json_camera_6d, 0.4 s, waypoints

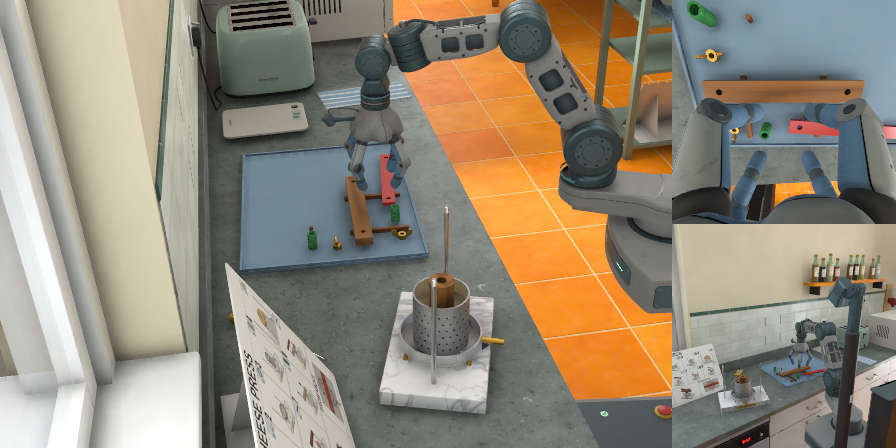R 87 -105 1866, 5 84 54, 65 -43 62, 74, tips 0 -47 158, 47 0 158, 0 47 158, -46 0 158. Base. Camera 1927, -6 -84 -53
{"arm": {"position": [0.087, -0.105, 1.866], "rotation": [-0.758, -0.318, 0.569, 0.650, -0.433, 0.624], "gripper": 0.074, "thumb": [0.000, -0.047, 0.158], "index": [0.047, 0.000, 0.158], "middle": [0.000, 0.047, 0.158], "ring": [-0.046, 0.000, 0.158]}, "base": [0.000, 0.000, 0.000]}

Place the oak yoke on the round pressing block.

{"arm": {"position": [0.049, -0.058, 1.891], "rotation": [-0.761, -0.319, 0.565, 0.647, -0.436, 0.626], "gripper": 0.074, "thumb": [0.000, -0.046, 0.158], "index": [0.046, 0.000, 0.158], "middle": [0.000, 0.047, 0.158], "ring": [-0.046, 0.000, 0.158]}, "base": [0.000, 0.000, 0.000]}
